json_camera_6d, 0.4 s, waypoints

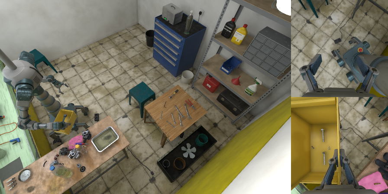R -806 285 1680, 4 9 99, 99 15 -5, 2. L -971 -79 1937, 47 58 66, -30 81 -51, 96. Base. Camera 2302, 0 -54 -84
{"right": {"position": [-0.806, 0.285, 1.680], "rotation": [0.156, -0.984, 0.085, 0.987, 0.152, -0.052], "gripper": 0.002}, "left": {"position": [-0.971, -0.079, 1.937], "rotation": [0.834, -0.039, -0.550, -0.295, 0.810, -0.506], "gripper": 0.096}, "base": [0.000, 0.000, 0.000]}

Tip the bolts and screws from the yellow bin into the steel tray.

{"right": {"position": [-0.779, 0.276, 1.592], "rotation": [0.166, -0.973, 0.157, 0.982, 0.150, -0.110], "gripper": 0.001}, "left": {"position": [-0.971, -0.079, 1.937], "rotation": [0.835, -0.039, -0.549, -0.296, 0.810, -0.507], "gripper": 0.096}, "base": [0.000, 0.000, 0.000]}
